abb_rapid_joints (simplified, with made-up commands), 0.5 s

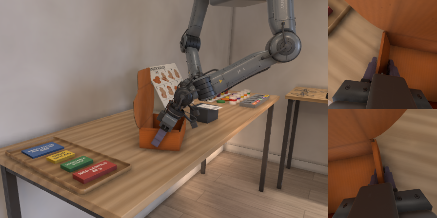R joints 11 13 -88 72 40 -68 75, 293 -62 23, 41 -24 -88, -43 -90 4, 15. L joints -11 13 -24 81 -4 -36 6, 388 145 32, 46 -17 -87, -41 -91 -4, 33. Torso joints 730. Base. Camera 612 1085 402, -25 -94 -24, -97 25 2
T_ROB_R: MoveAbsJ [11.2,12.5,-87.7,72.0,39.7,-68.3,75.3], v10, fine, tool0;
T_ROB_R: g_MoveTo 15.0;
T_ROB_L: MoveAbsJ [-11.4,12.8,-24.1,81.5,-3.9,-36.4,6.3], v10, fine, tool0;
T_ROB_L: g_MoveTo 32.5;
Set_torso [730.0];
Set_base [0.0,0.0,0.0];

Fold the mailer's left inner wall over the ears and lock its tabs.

T_ROB_R: MoveAbsJ [11.7,11.3,-89.5,68.9,41.1,-68.5,75.8], v30, fine, tool0;
T_ROB_R: g_MoveTo 9.9;
T_ROB_L: MoveAbsJ [-10.5,12.8,-24.0,79.7,-3.1,-35.3,5.9], v30, fine, tool0;
T_ROB_L: g_MoveTo 10.6;
Set_base [0.2,0.0,0.0];
